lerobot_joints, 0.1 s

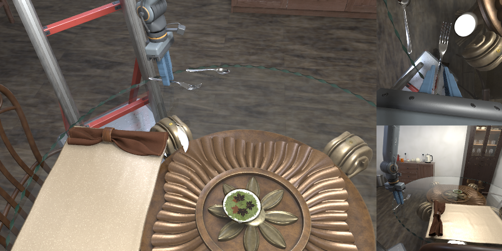R joints -22 56 140 1 -24 167, 310 123 777, 13 5 -99, 56 -83 4, 24. Torso joints 782. Camera 1199 -381 1603, -58 38 -73, 58 81 -4
{"j1.pos": -22.1, "j2.pos": 56.2, "j3.pos": 140.0, "j4.pos": 0.8, "j5.pos": -24.3, "j6.pos": 167.0, "grip.pos": 19, "t1.pos": 782.2}

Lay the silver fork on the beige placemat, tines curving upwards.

{"j1.pos": -22.1, "j2.pos": 56.8, "j3.pos": 139.6, "j4.pos": 0.8, "j5.pos": -24.6, "j6.pos": 167.1, "grip.pos": 14, "t1.pos": 782.2}
